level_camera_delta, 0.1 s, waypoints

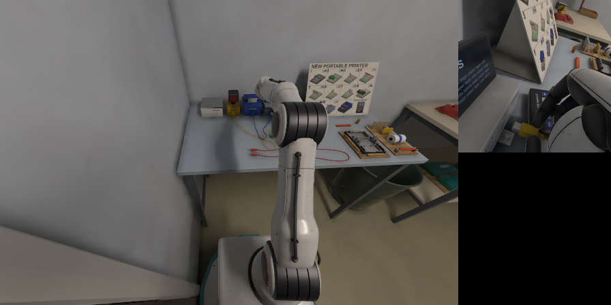R 310 533 801, 5 93 36, 100 -7 4, 2, tips 24 50 154, 26 81 156, 9 64 90, -14 61 80, -31 59 72. Base. Camera 562, 0 73 68, 100 0 0

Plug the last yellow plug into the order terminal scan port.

R497501499499499499499t502511495i501491495m500500501r500500500l501499501 B500500500
